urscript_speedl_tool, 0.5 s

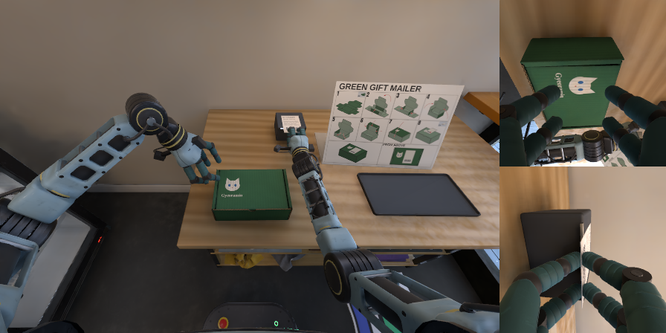R 178 503 601, 0 14 99, 0 -99 14, 0, tips 19 -6 130, 19 6 131, -19 6 131, -19 -6 130. L -108 419 338, 42 90 9, -3 -9 100, 43, tips 19 29 131, 19 -29 131, -19 -29 131, -19 29 131. Base. Head 0 50. Camera 1380, 0 77 64, 100 0 0

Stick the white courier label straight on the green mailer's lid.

speedl(in_tool([0.026, 0.097, -0.110, 0.02, -0.01, 0.00]), a=5) # right
rq_move(255) # right
set_thumb([0.000, 0.000, 0.000]) # right
set_index([0.000, 0.000, 0.000]) # right
set_middle([0.000, 0.000, 0.000]) # right
set_ring([0.000, 0.000, 0.000]) # right
speedl(in_tool([-0.038, 0.030, 0.020, -0.03, 0.00, 0.01]), a=5) # left
rq_move(168) # left
set_thumb([0.000, 0.001, 0.001]) # left
set_index([0.000, -0.002, 0.001]) # left
set_middle([0.000, -0.002, 0.001]) # left
set_ring([0.000, 0.002, 0.001]) # left
set_base([0.000, 0.000, 0.000])
set_head([0.00, 0.00])
